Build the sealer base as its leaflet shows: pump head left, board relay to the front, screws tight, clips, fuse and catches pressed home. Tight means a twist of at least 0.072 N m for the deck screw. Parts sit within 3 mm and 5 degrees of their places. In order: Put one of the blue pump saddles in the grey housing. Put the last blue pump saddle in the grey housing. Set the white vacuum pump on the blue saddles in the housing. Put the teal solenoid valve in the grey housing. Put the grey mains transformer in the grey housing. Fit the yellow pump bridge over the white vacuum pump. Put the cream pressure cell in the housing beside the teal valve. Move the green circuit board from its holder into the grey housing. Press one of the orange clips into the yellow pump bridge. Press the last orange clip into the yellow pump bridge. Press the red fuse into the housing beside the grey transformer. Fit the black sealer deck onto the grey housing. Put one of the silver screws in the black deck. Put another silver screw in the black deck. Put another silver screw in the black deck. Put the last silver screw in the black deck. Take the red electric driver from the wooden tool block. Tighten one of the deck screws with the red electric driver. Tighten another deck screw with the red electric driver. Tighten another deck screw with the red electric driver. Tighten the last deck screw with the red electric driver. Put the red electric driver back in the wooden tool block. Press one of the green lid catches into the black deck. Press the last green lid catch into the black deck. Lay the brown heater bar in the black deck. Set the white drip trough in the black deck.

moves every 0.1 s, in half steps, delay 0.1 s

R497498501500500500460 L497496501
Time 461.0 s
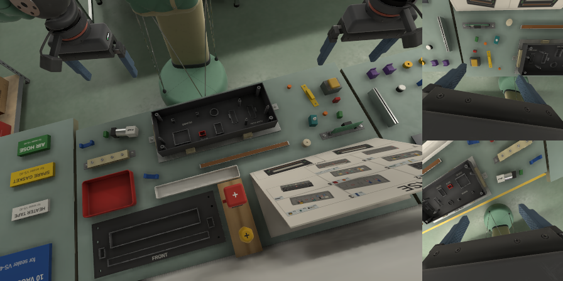C569 R426601338500600500400500498110e303561365 L569606344500600500400500498110e626570456

R499508491500500500460 L505512498
R503526474500500500460 L516536491
R508548450500502500463 L530566481500502500500
R511566429500504500500 L541590474
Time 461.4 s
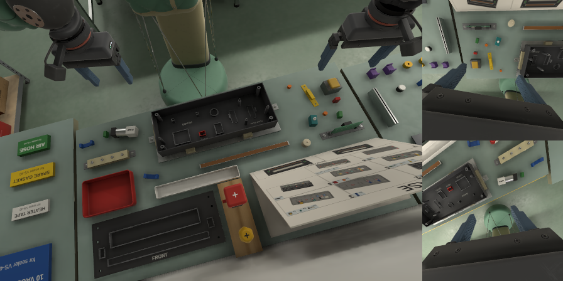C569 R426605333500600500400500498067e304563364 L572612342500600500400500498110e626571456

R512574419498504499500 L546604472498504499500
R512578415498504499500e537542475 L547606470498504499500e497510480
R512580413498504499500e541542474 L537592475e497504480
R512578415498504499500e546544474 L523566485498502499500e496502477
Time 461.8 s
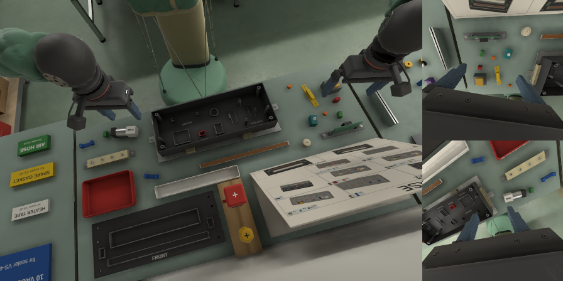C569 R429622315500600501400500502063e310571360 L582634336500600501400500501110e626575455

R512580415498504499500e550546473 L510540495
R512578415498506499500 L502514501
R512580419
R511580423498504499500
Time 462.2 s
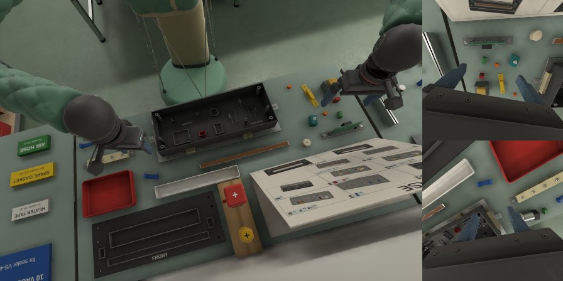C569 R432637299500600501400500505063e318580355 L584642334500600500400500501110e626576454

R507574439
R504558459498502499500
R500532481
R500512494
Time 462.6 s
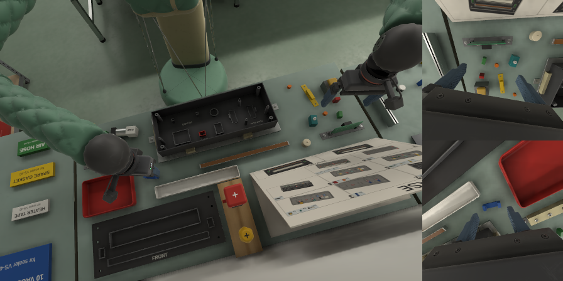C569 R434653286500600501400500507063e326588352 L584642334500600500400500501110e626576454

hold
hold
hold
hold
hold
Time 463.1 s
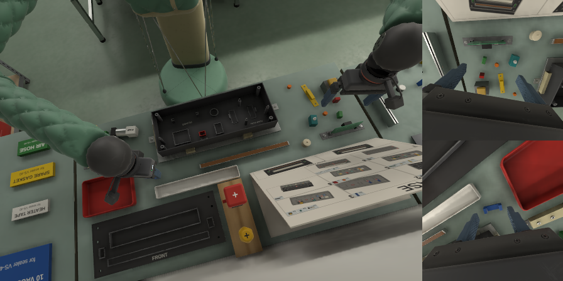C569 R434655285500600500400500507063e326589352 L584642334500600500400500501110e626576454

R497494503 L497494503
L497492503
hold
hold
hold
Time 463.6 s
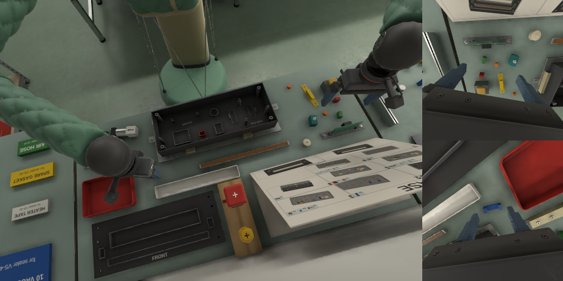C569 R434655285500600500400500507063e326589352 L584641334500600500400500501110e626576454

R499514502
R499532502498498499500
R499538504
R497532503
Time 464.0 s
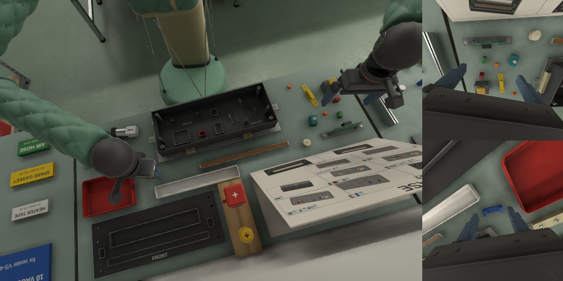C569 R434659285500600500400500506063e326591352 L584642334500600500400500501110e626576454

R497518501
hold
hold
hold
R497498501500500500460
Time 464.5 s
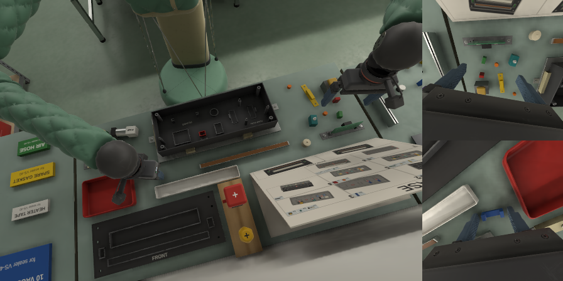C569 R434663285500600500400500506063e326593352 L584642334500600500400500501110e626576454

R497498501500500500460
R499498504500500500460
R499496504500500500460
R497496501500500500490
